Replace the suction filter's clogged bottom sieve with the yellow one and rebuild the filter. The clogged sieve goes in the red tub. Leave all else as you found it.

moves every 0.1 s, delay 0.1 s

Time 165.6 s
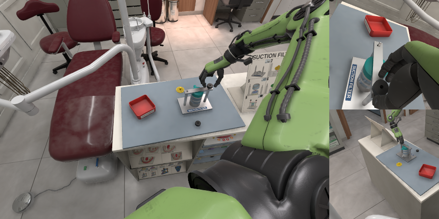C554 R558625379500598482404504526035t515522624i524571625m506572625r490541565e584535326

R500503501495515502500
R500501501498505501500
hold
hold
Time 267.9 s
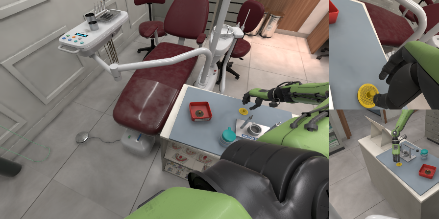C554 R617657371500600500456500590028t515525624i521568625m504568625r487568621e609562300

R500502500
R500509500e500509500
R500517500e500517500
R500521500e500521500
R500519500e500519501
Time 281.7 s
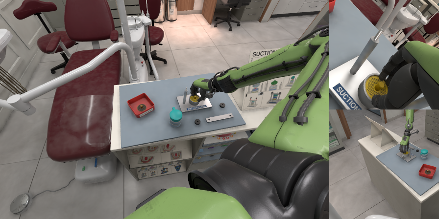C554 R543643375495600505447493585031t516523624i521569626m504567626r487568621e594541319

hold
hold
Rt499502500
Rt499502499
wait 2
R500498500t500499500
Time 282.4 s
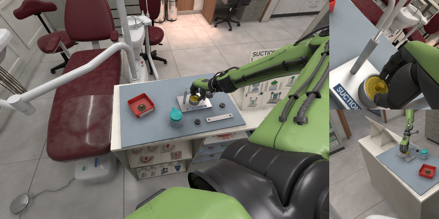C554 R543643375495600505447493585027t515527624i521569626m504568626r487568621e594541319

R500492500e500493500
R500485500e500485500
R500478499t501499501e501481499
R500473499e502479498
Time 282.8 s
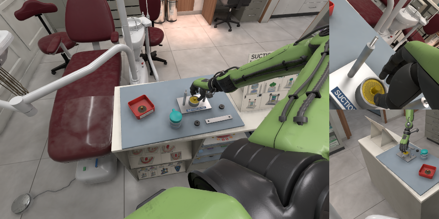C554 R543642375495600505447493585028t515526624i521569626m504568626r487568621e594541319

R500472499e502479498
R501473499e501479499
R501475498e501479499
R501476498e500479500
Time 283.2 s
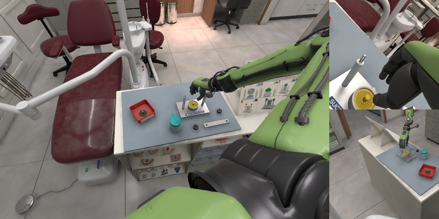C554 R543642375494600506447492584029t515525625i521569626m504568626r487568621e595541319

R501478498e500478500
R502483499e499480501
R501492499
hold
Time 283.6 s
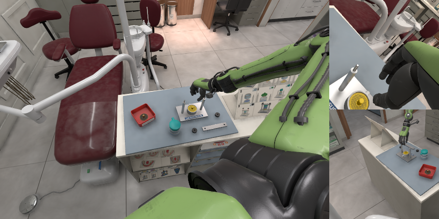C554 R543643375495600505447493585029t515525625i521569626m504568626r487568621e594542319

hold
hold
hold
R489497492500496500500t500498500i500501500m500502500r500503500
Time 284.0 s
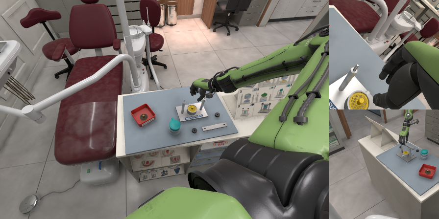C554 R543643375495600505447493585029t515525625i521569626m504568626r487568621e594541319

R478494483500491500500t500489500i500510500m500510500r500511500
R471493477500488499500t500481500i500518500m500519500r501515501
R468492472499486499500t500476500i500524500m500522500r500523500
R467491469499485499500t500482499m500517499r500518500
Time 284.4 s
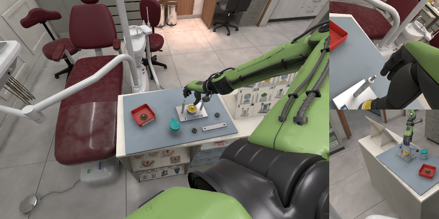C554 R534640367496600504436494576055t515512625i521582626m504582626r488581622e593539320

R469490468499485499500
R471491466499485499500i500502499
R474491465499486499500t500499500
R479491468500487500500
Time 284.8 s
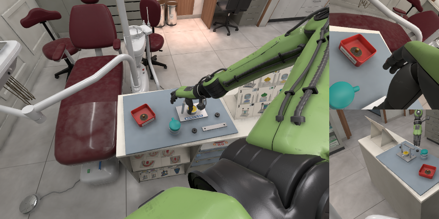C554 R519636351497600502418496558082t515498624i521595625m504595625r487595622e587533324

R484492473500489500500
R491495485499494500500
R497498495
hold
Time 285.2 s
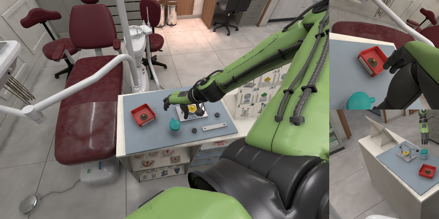C554 R514634343497600502413497549082t515498624i521595625m504595625r487595622e585531325

hold
R501501500
R500504500e500504500
R500511500e499510500
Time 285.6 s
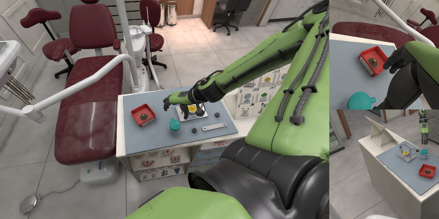C554 R515634343497600501413497549082t515498624i521595625m504595625r487595622e586531324

R500518501e499517501
R500525501e499521501
R499527500e500523501
R498526500e500522500
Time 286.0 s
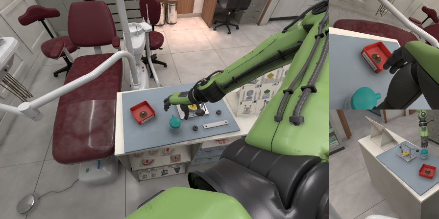C554 R515635343497600501413497549082t515498624i521595625m504595625r487595622e586532324

R497524500e500522500
R497524500e500521500
R497525501e500522500
R498525501e500522500
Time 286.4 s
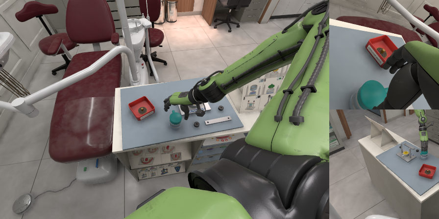C554 R515635343497600501413497549082t515498624i521595625m504595625r487595622e586532324

R497520501e499520500
R497513500e499514500
hold
hold
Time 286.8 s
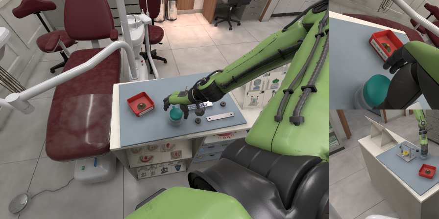C554 R514634343497600501413497549082t515498624i521595625m504595625r487595622e585531324

hold
hold
hold
R500502500
R500507500e500507500
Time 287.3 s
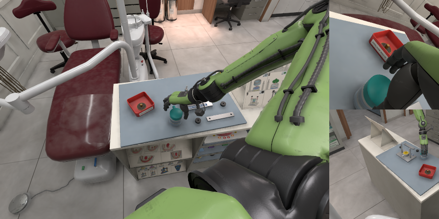C554 R515634343497600501413497549082t515498624i521595625m504595625r487595622e586532324

R500515500e499515500
R500522500e499520501
R499525500e499522501
R499523500e499522500
